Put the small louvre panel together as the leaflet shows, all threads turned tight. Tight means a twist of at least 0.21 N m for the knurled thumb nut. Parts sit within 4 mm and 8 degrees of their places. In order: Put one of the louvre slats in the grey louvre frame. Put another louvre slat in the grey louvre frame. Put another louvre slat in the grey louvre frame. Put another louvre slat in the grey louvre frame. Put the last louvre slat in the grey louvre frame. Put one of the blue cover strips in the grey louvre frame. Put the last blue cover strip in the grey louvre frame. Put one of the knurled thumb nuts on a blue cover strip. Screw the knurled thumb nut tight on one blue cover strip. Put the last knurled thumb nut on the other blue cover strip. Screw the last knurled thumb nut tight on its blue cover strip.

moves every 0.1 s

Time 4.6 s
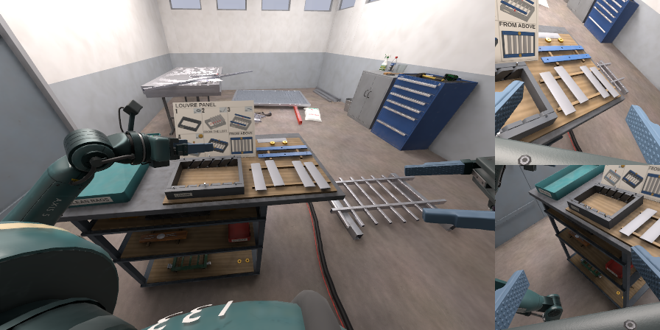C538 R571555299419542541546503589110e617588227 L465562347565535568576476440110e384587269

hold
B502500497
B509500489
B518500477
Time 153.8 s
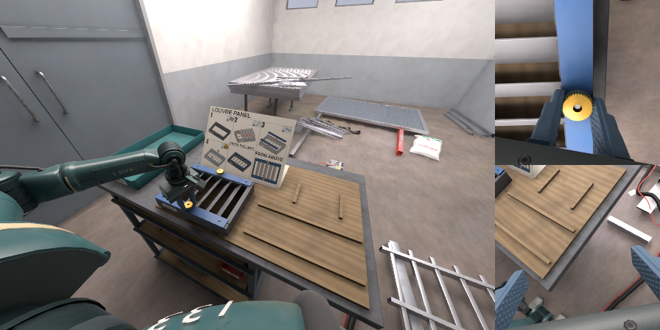C538 R616567273472570566593504536110e616585190 L447620340500600500428500431028e386559297

L500500500500558500500
L500500500500558500500
L500499500500558500500
L500499500500559500500
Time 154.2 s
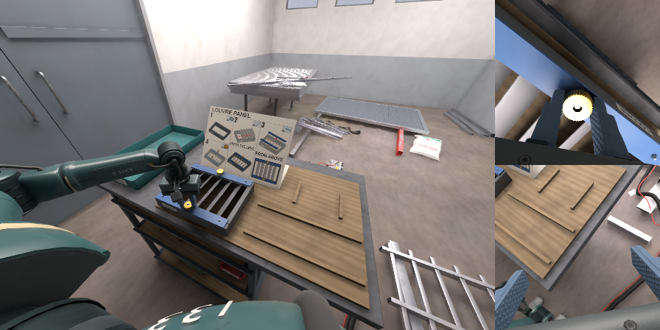C538 R616567273472570566593504536110e616585190 L447620340500600500400500507028e386559297

L500499500500558500500
L500499500500554500500
L500499500500535500500
L500499500500515500500
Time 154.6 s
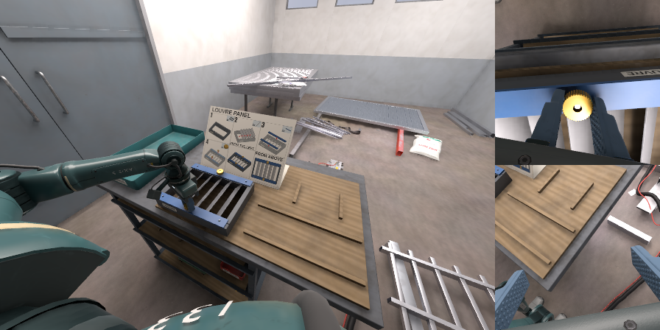C538 R616567273472570566593504536110e616585190 L447621340500600500429500570028e386559297

hold
hold
hold
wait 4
L500499499500478500510
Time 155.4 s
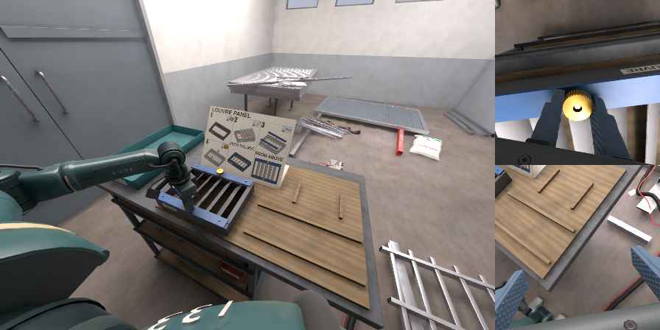C538 R616567273472570566593504536110e616585190 L447621340500600500431500572028e386559297

L500499499500456500508e500496501
L500499499500446500500
L500499499500446500500
L500499499499446500500
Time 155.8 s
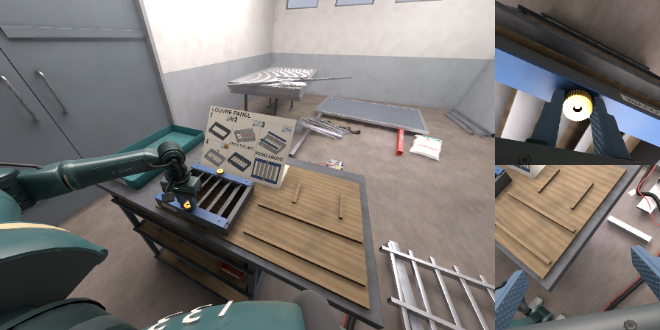C538 R616567273472570566593504536110e616585190 L447620340500600500401500512033e386558297

L500499500500446500500
L500500500500445500500
L500500500500445500500
L500500500500446500500
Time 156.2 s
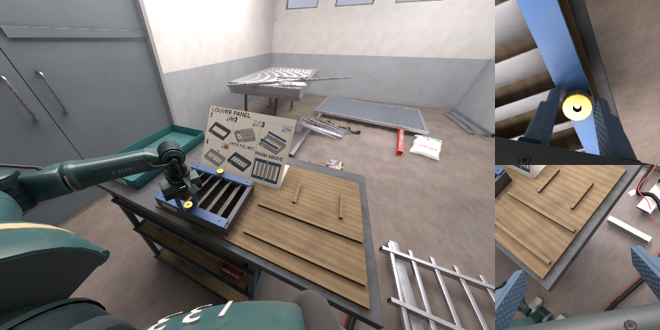C538 R616567273472570566593504536110e616585190 L447620340500600500421500439036e386559297

L500501500500445500500
L500500500500446500500
L500500500500446500500
L500500500500445500500
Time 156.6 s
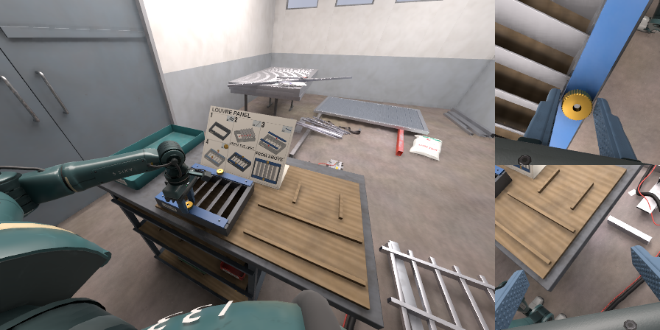C538 R616567273472570566593504536110e616585190 L447620340500600500486500401036e386560297

L500500500500445500500
L500500500500446500500
L500500500500446500500
L500500500500446500500
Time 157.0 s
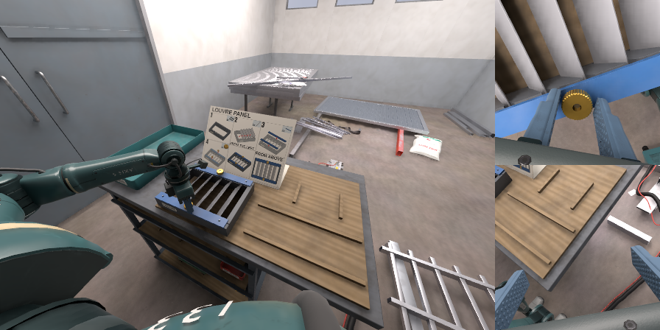C538 R616567273472570566593504536110e616585190 L447620340500600500560500420036e386561296

L500500500500445500500e500500500
L500500500500446500500
L500500500500445500500
L500500500500446500500
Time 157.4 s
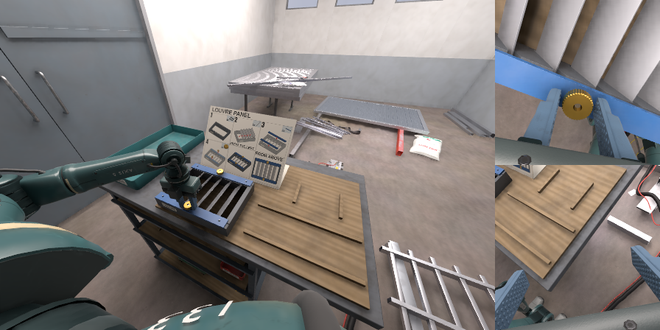C538 R616567273472570566593504536110e616585190 L447620340500600500599500486036e386561296

L500500500500446500500
L500500500500445500500
L500500500499446500500e501500501
L501500500500446500500
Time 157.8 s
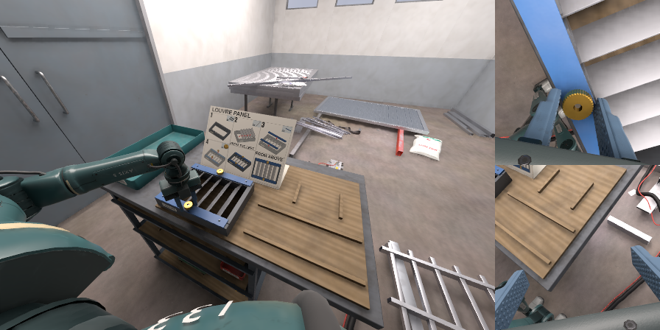C538 R616567273472570566593504536110e616585190 L447620340500600500581500559036e386562296

L500500500500446500500
L500500499500445500500
L500500500500445500500
L500500500500446500500
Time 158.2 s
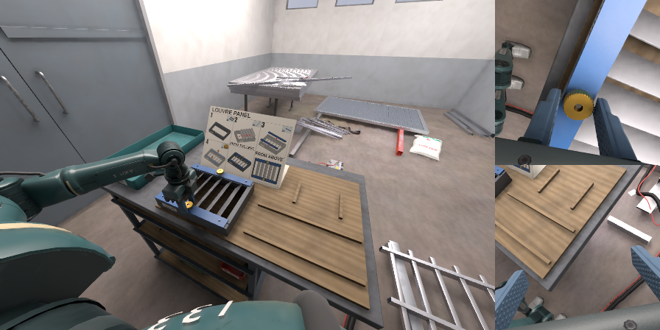C538 R616567273472570566593504536110e616585190 L447620340500600500516500599036e386563296

L500500500500453500487
L500500500499490500500
L500500500499531500500
L500500500500554500500
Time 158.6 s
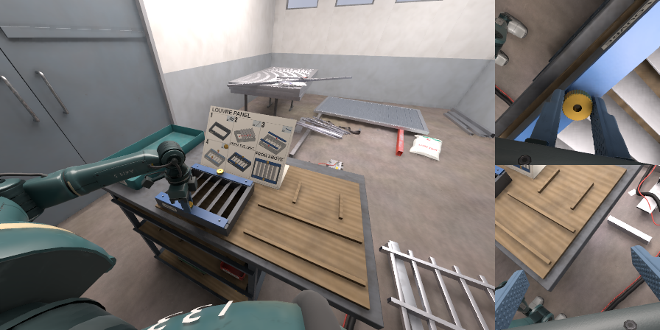C538 R616567273472570566593504536110e616585190 L447620340500600500499500600029e386563296

L500500500500558500500e499495501
L500500500500558500493
L500500500500559500504
L500500500500559500500
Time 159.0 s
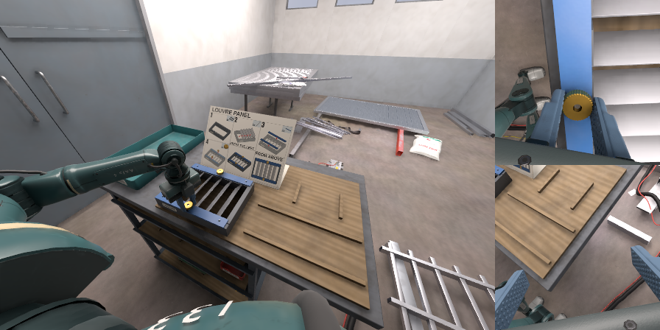C538 R616567273472570566593504536110e616585190 L447620340500600500573500568029e386562296

L500500500500558500500
L500500500500558500500
L500500500500558500500
L500500499500558500500
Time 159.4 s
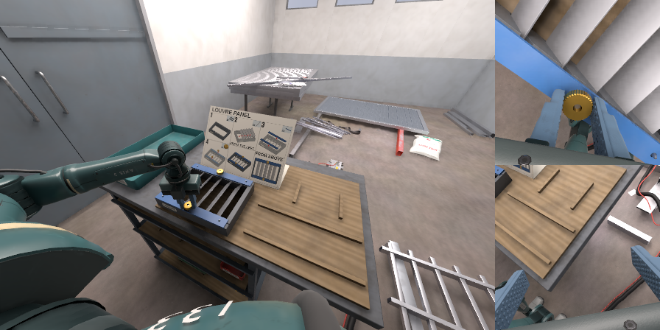C538 R616567273472570566593504536110e616585190 L447620340500600500600500492029e386561296

L500500500500558500500
L500500500500559500500
L500500500500559500500
L500499500500558500500
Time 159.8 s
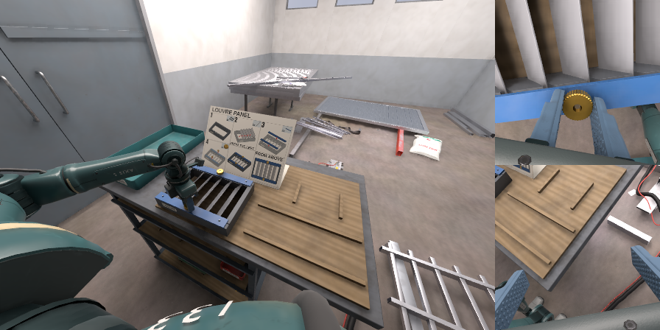C538 R616567273472570566593504536110e616585190 L447620340500600500561500421029e386561297

L500499500500558500500e500496501
L500499500500558500500
L500499500500558500500
L500499500500559500500
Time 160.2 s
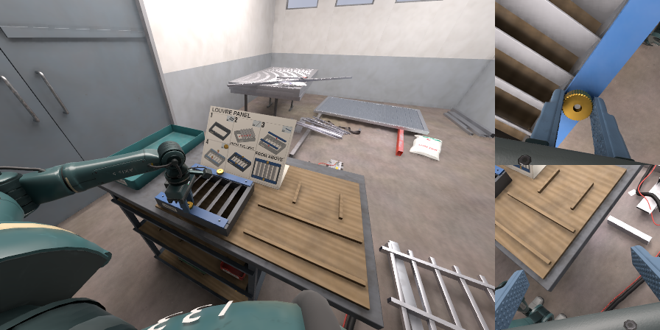C538 R616567273472570566593504536110e616585190 L447620340500600500483500402029e386560297

L500499500500558500500
L500499500500558500500
L500499500500559500500
L500499500500559500500
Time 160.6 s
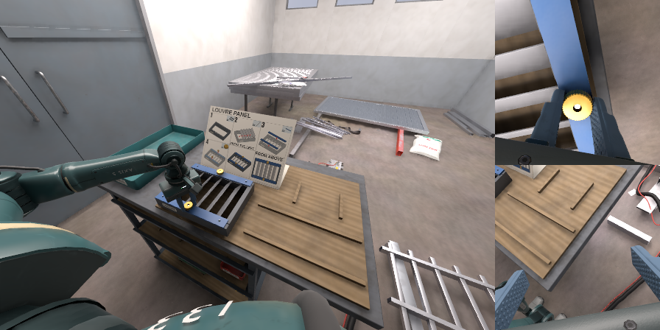C538 R616567273472570566593504536110e616585190 L447620340500600500415500447029e386559297

L500499500500558500500
L500499500500558500500
L500499500500558500500e501496502
L500499500500559500500
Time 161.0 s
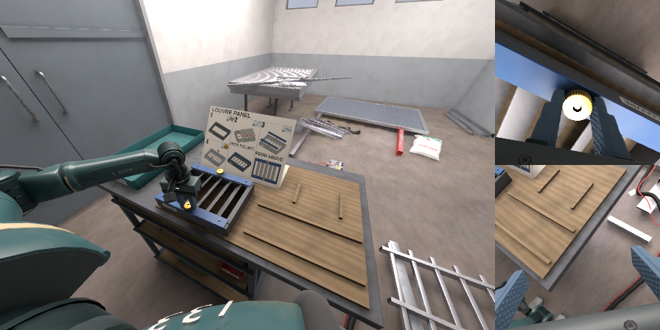C538 R616567273472570566593504536110e616585190 L447620340500600500404500526029e386558297

L500499500500555500500
L500499500500535500500
L500499500500514500500
hold
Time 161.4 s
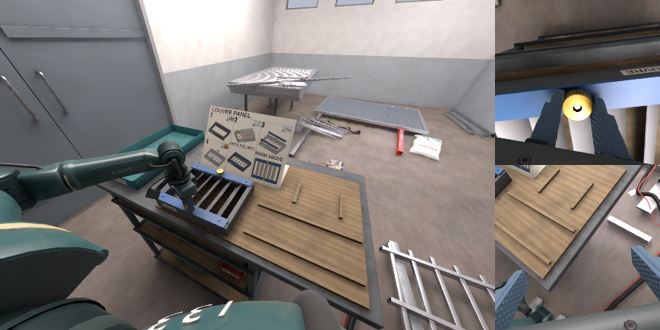C538 R616567273472570566593504536110e616585190 L447620340500600500430500571029e386558297

hold
L500499500500477500510
L500499500500454500508
L500499500500442500500
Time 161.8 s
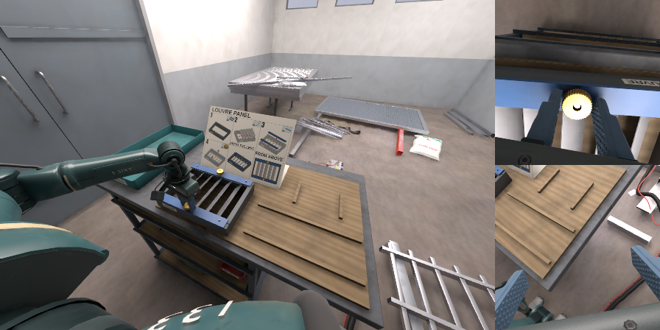C538 R616567273472570566593504536110e616585190 L447620340500600500411500546037e386558297

L500500499500442500500
L500500500500442500500
L500500500499442500500
L500500500499442500500e501500501
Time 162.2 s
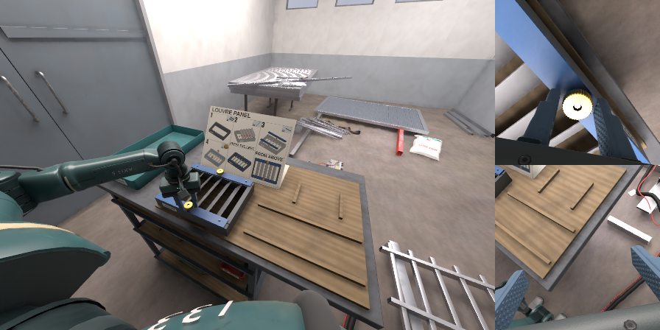C538 R616567273472570566593504536110e616585190 L447620340500600500406500465037e386559297

L500500500500442500500
L500500500500441500500
L500500500500442500500
L500500500500442500500
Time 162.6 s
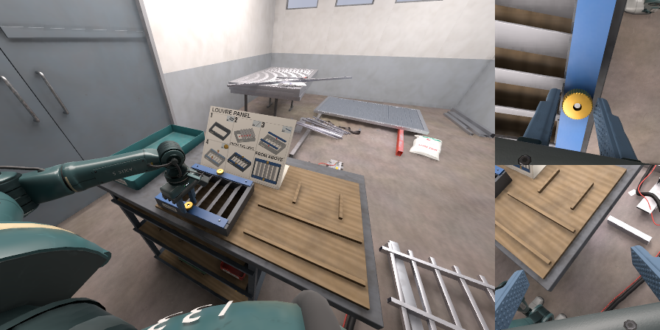C538 R616567273472570566593504536110e616586190 L447620340500600500462500407037e386560297

L500500500500442500500
L500500500500441500500
L500500500500442500500
L500500500500442500500e500500500
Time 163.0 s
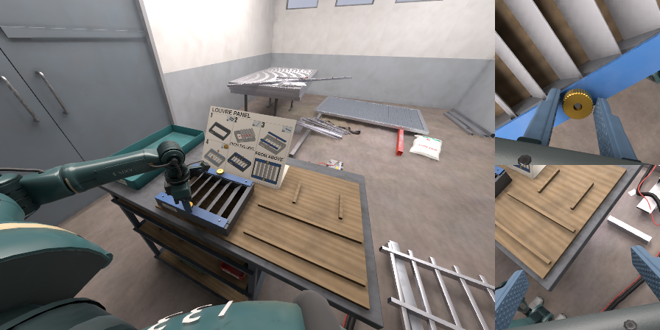C538 R616567273472570566593504536110e616586190 L447620340500600500543500410037e386561296

L500501499500442500500
L500500500500441500500
L500500500500442500500
L500500500500442500500
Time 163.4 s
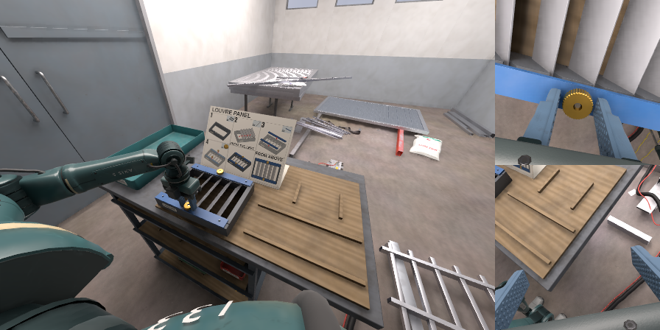C538 R616567273472570566593504536110e616585190 L447620340500600500596500471037e386561296

L501500500500442500500
L500500500499442500500e501500501
L500500500499442500500
L500500500500442500500
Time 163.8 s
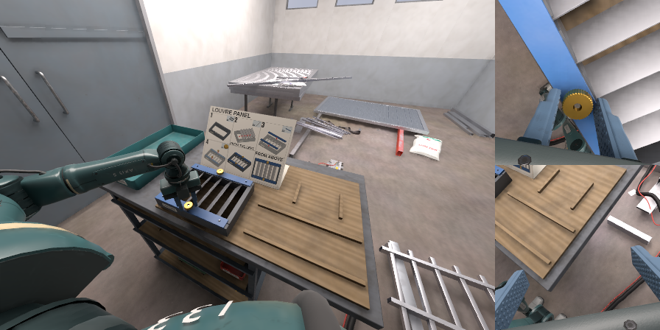C538 R616567273472570566593504536110e616585190 L447620340500600500586500552037e386561296

L500500499500442501500
L500500500500441500500
L500500500500441500500
L500500500500442500500
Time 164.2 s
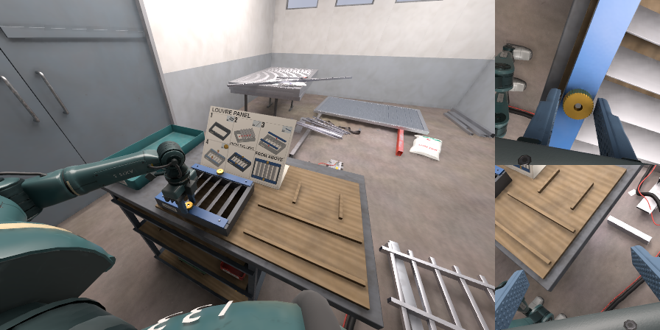C538 R616567273472570566593504536110e616585190 L447620340500600500519500598037e386563296

L500500500500450500486
L500500500500487500500
L500500500500530500500
L500500500500553500500e500495502
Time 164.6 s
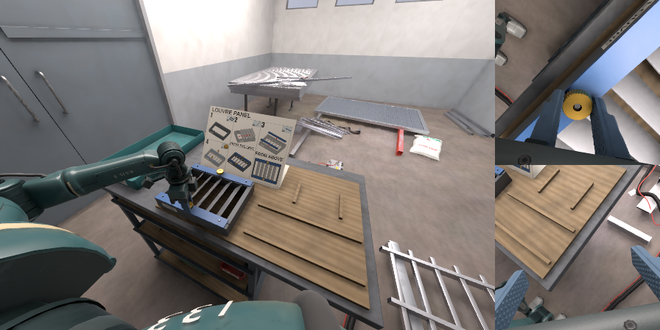C538 R616567273472570566593504536110e616585190 L447620340500600500499500600029e386563296

L500500500500558500500
L500500500500558500493
L500500500500558500504
L500500500500558500500
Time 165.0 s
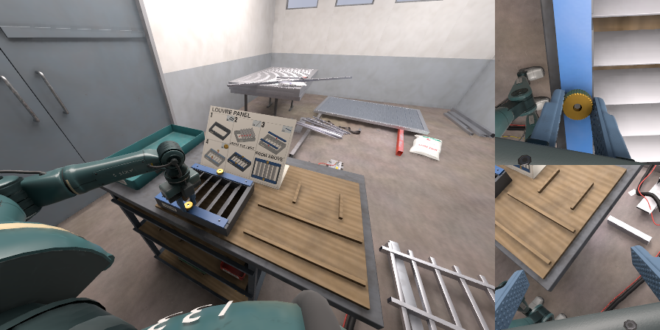C538 R616567273472570566593504536110e616585190 L447620340500600500572500569029e386562296

L500500500500558500500
L500499500500558500500
L500499500500558500500
L500499500500558500500
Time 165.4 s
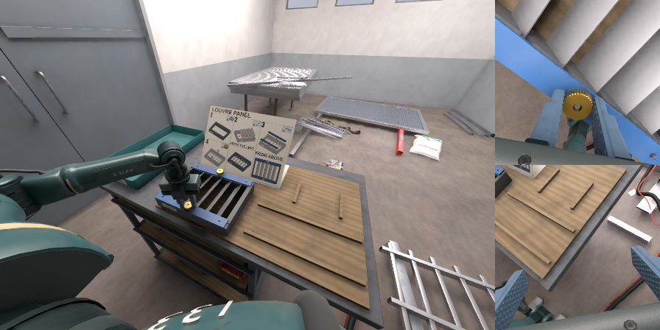C538 R616567273472570566593504536110e616585190 L447620340500600500600500493029e386561296

L500499500500558500500
L500499500500558500500
L500499500500558500500
L500499500500558500500e499494501
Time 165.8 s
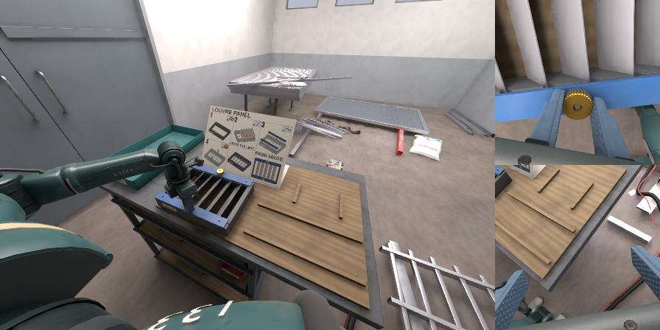C538 R616567273472570566593504536110e616585190 L447620340500600500562500422029e386561296

L500499500500558500500
L500499500500557500500
L500499500500558500500
L500499500500558500500
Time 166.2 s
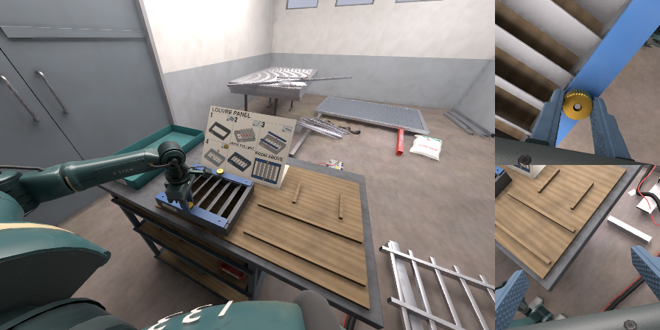C538 R616567273472570566593504536110e616585190 L447620340500600500485500401029e386559297

L500499500500558500500
L500499500500558500500
L500499500500558500500
L500499500500558500500
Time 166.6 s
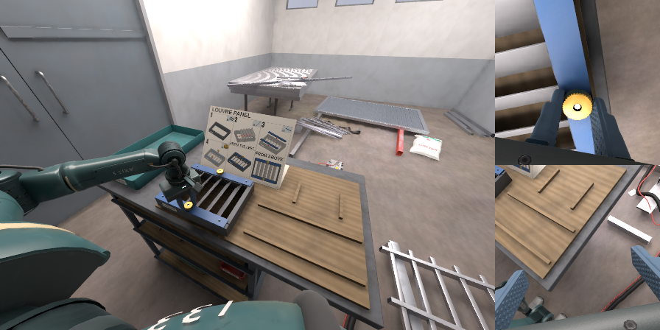C538 R616567273472570566593504536110e616585190 L447620340500600500417500444029e386559297

L500499500500558500500
L500499500500558500500
L500499500500555500500
L500499499499536500500
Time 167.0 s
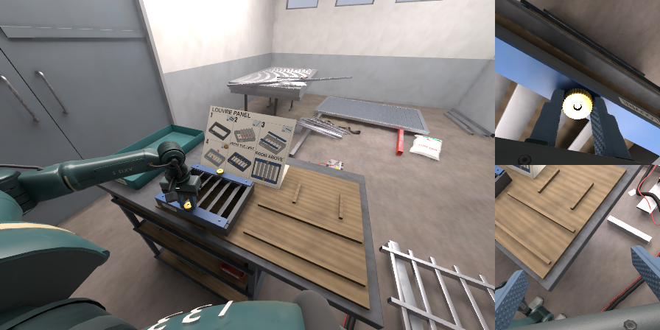C538 R616567273472570566593504536110e616585190 L447620340500600500402500521030e386559297

hold
L500500500500503500500
hold
hold
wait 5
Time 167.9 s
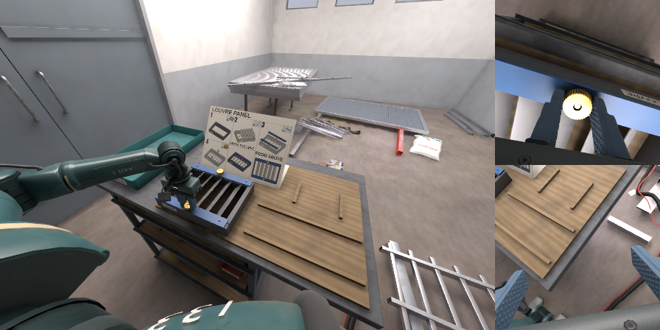C538 R616567273472570566593504536110e616585190 L447620340500600500406500533029e386559297

L500501500500515500500
L500501500500527500500
L500501500500522500500
hold
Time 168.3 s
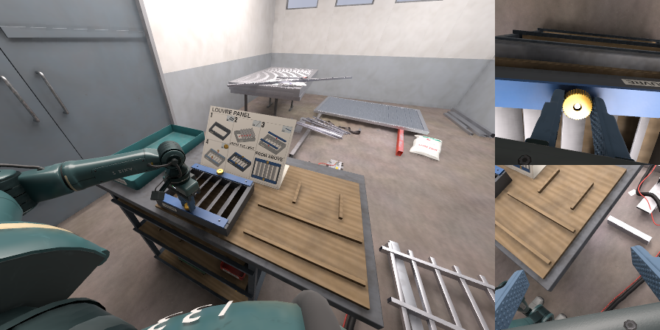C538 R616567273472570566593504536110e616585190 L447620340500600500417500555029e386558297

hold
hold
L500500500500501500510
L500500500500501500508
hold
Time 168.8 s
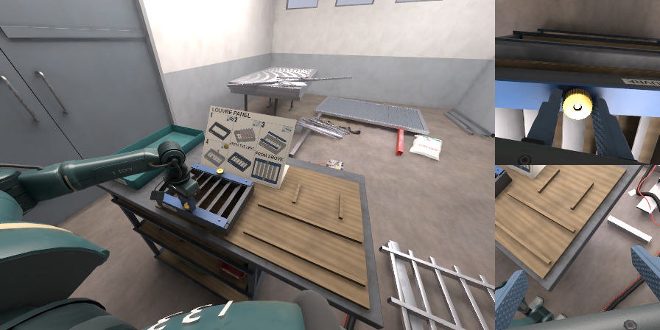C538 R616567273472570566593504536110e616585190 L447620340500600500417500556037e386558297

L500500500500501500500
L500500500500488500500
L500500500500466500500
L500500500500449500500e501499501
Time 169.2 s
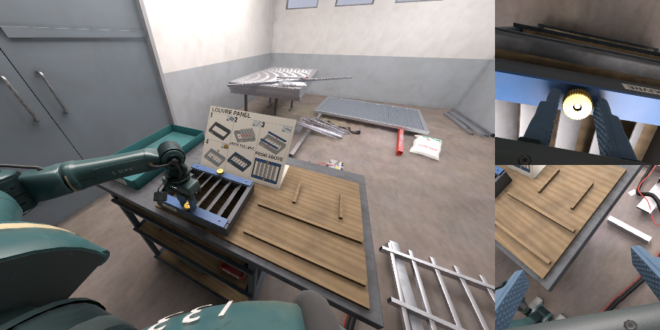C538 R616567273472570566593504536110e616585190 L447620340500600500407500538037e386559297

L500500500500443500500
L500500500500441500500
L500500500500441500500
L500500500500442500500
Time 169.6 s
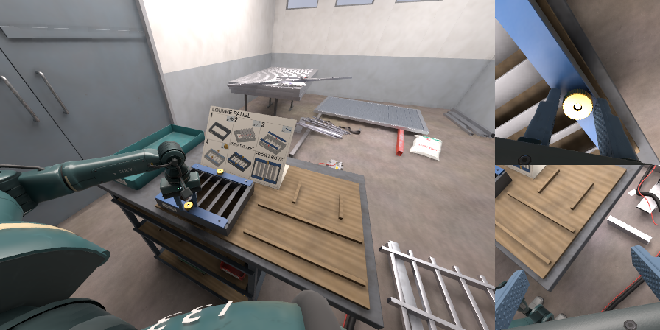C538 R616567273472570566593504536110e616585190 L447620340500600500409500458037e386559297

L500500500500441500500
L500500500500454500500
L500500500500477500500
hold
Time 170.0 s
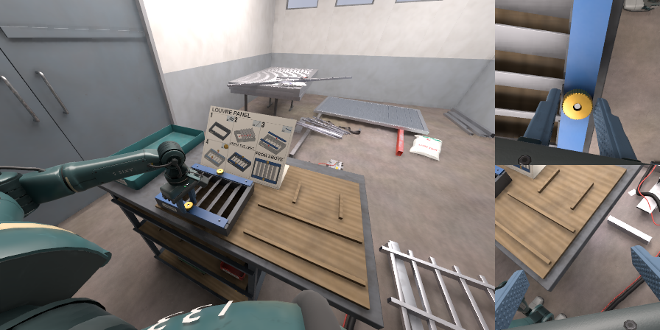C538 R616567273472570566593504536110e616585190 L447620340500600500451500413037e386560297

L500500500500499500500
L500500500500500500486
hold
hold
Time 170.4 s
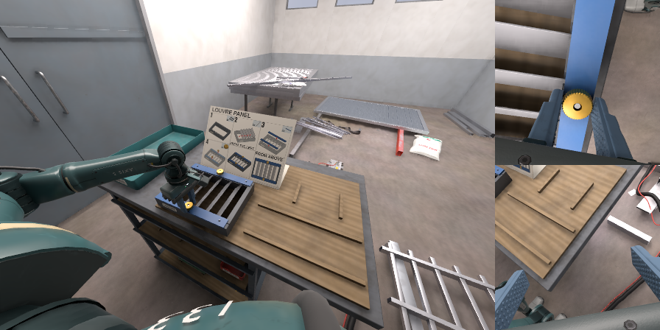C538 R616567273472570566593504536110e616585190 L447620340500600500452500412029e386560297

hold
hold
hold
L500500500500512500500
L500500500500534500500
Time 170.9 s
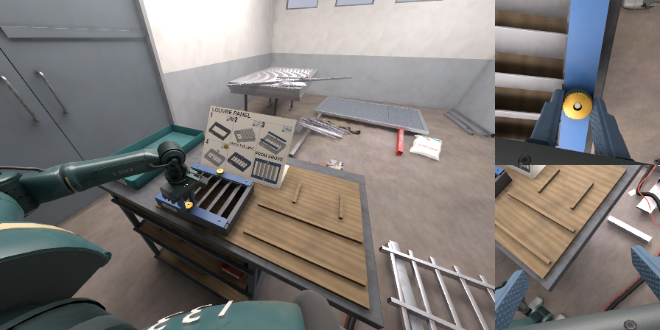C538 R616567273472570566593504536110e616585190 L447620340500600500443500418029e386560297

L501500500500539500500
L500500500500523500500
hold
hold
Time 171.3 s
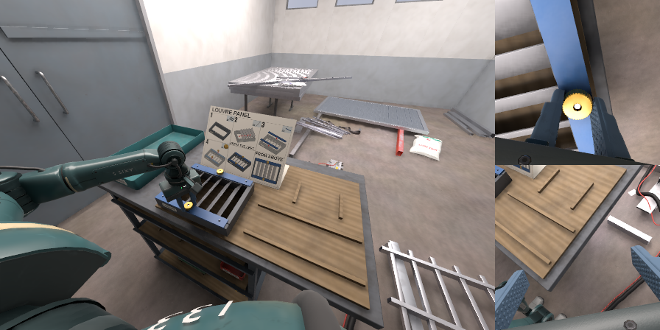C538 R616567273472570566593504536110e616585190 L447620340500600500421500438029e386560297

L500500500500512500500
L500500500500522500500
L500500500500517500500
L500500500500507500500
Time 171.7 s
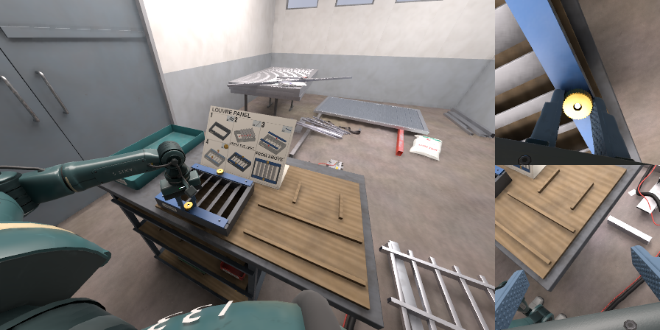C538 R616567273472570566593504536110e616585190 L447620340500600500411500455029e386559297

hold
hold
L500500500500501500512
hold
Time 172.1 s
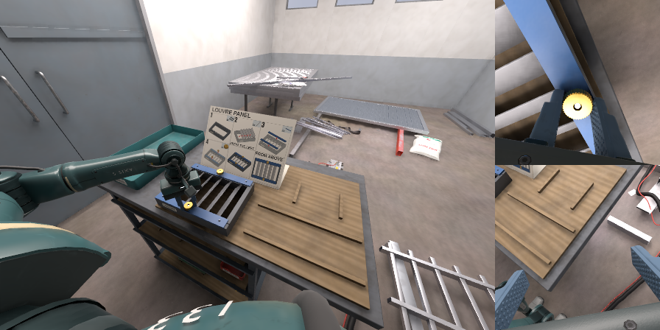C538 R616567273472570566593504536110e616585190 L447620340500600500411500455034e386559297

hold
hold
L500498500500500500519
L500486500e499493501
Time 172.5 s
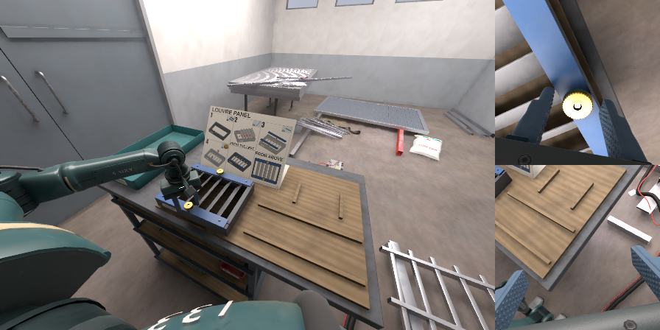C538 R616567273472570566593504536110e616585190 L447620340500600500410500456054e386559297

L500472500e498488501
L498463502
L496460504
L492458507
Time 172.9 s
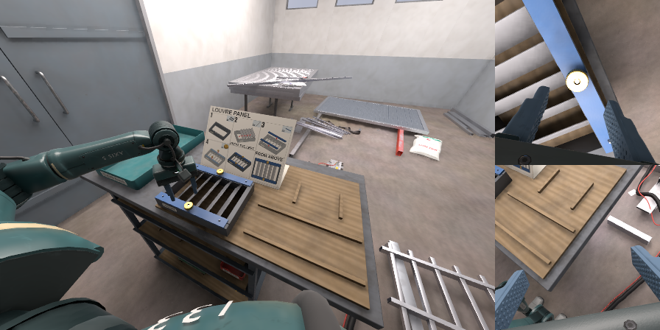C538 R616567273472570566593504536110e616585190 L446604341500600500410500456059e385555297

L489460509
L492474506
L497490503
hold
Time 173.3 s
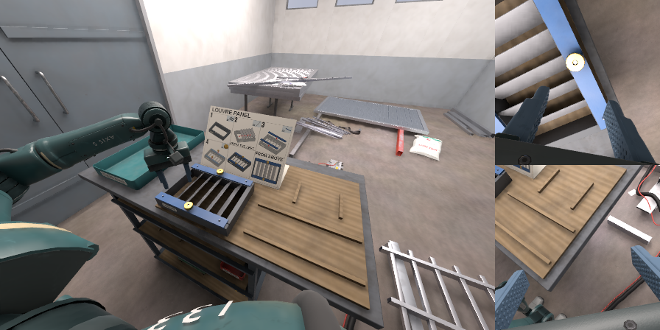C538 R616567273472570566593504536110e616585190 L443595343500600500410500456059e385552297

L500500500
hold
hold
hold
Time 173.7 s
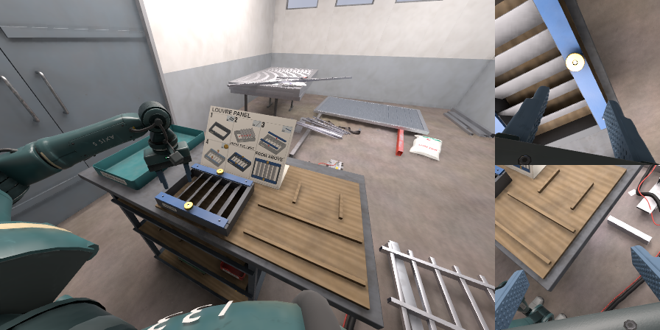C538 R616567273472570566593504536110e616585190 L443595343500600500410500456059e385552297

hold
hold
hold
hold
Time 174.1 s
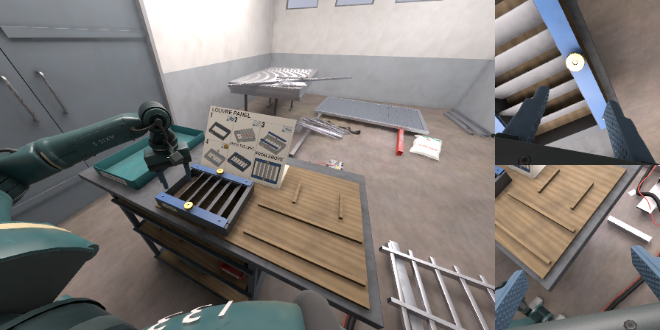C538 R616567273472570566593504536110e616585190 L443595343500600500410500456059e385552297

done
